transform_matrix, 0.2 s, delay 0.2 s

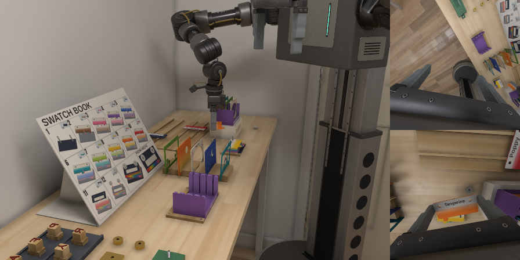R 369 -235 97, 0 0 -100, -49 -87 0, 100. L 551 349 440, 0 0 -100, 0 -100 0, 110. Base. Camera 1027 947 494, -42 -86 -30, -90 44 0
right matrix: 0.872 -0.490 0.000 0.369 -0.490 -0.872 -0.002 -0.235 0.001 0.002 -1.000 0.097; gripper: 0.100
left matrix: 1.000 -0.001 -0.001 0.551 -0.001 -1.000 0.000 0.349 -0.001 0.000 -1.000 0.440; gripper: 0.110
base: 0.000 0.000 0.000

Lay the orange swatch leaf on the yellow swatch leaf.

right matrix: 0.736 -0.677 -0.004 0.327 -0.677 -0.736 -0.002 -0.175 -0.002 0.004 -1.000 0.075; gripper: 0.097
left matrix: 1.000 -0.001 -0.001 0.551 -0.001 -1.000 -0.001 0.350 -0.001 0.001 -1.000 0.440
